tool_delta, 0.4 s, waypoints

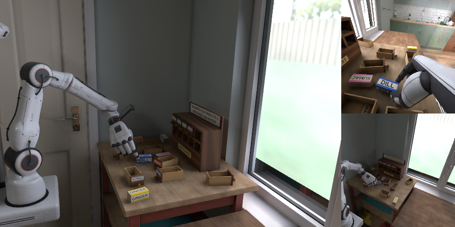R -154 559 1318, 46 89 8, 19 0 -98, 16, tips 21 39 176, 22 90 178, 9 62 100, -14 57 89, -30 57 80. Base. Camera 600, 1 25 97, 100 -3 0

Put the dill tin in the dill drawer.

R530523447501497498485t501515496i502485496m500500493r500501493l500502495 B500500500
